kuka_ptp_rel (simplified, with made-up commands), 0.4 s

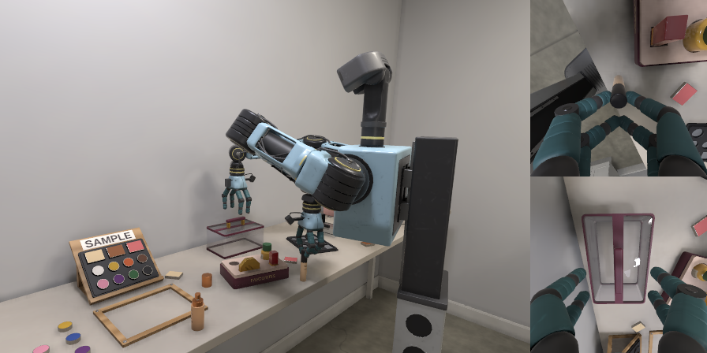R joints 100 22 -106 62 -77 84 57, 590 -150 170, 0 0 -100, -95 32 0, 84, tips 18 -50 131, 19 50 131, -19 50 131, -19 -51 131. L joints 115 -3 -113 122 -80 57 79, 233 -46 100, 0 0 -100, 78 -62 0, 15, tips 19 15 130, 19 -16 130, -19 -4 127, -19 6 127. Torso joints 691. Base. Camera -129 924 497, 48 -87 -15, -87 -49 3

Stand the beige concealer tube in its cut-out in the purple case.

R: PTP_REL {A1 -0.01, A2 -0.05, A3 0.00, A4 -0.08, A5 0.01, A6 0.01, A7 -0.03}
R: GRIP(84.4)
L: PTP_REL {A1 3.19, A2 9.12, A3 8.11, A4 0.81, A5 8.13, A6 8.89, A7 -18.31}
L: GRIP(0.0)
